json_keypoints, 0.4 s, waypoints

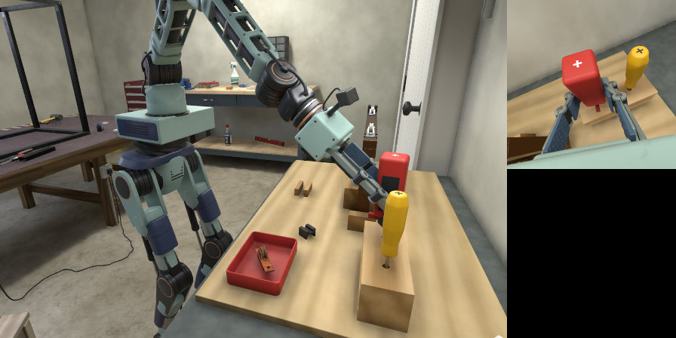R 777 -208 169, 76 2 -65, 1 -100 -1, 41. Camera 835 -728 398, -50 79 -35, 85 53 -3
{"arm": {"points": [685.5, -209.7, 246.5, 776.4, -177.0, 169.1, 777.3, -238.4, 168.5]}}

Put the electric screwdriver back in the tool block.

{"arm": {"points": [684.9, -208.1, 246.1, 775.2, -165.8, 168.3, 776.3, -245.6, 167.1]}}
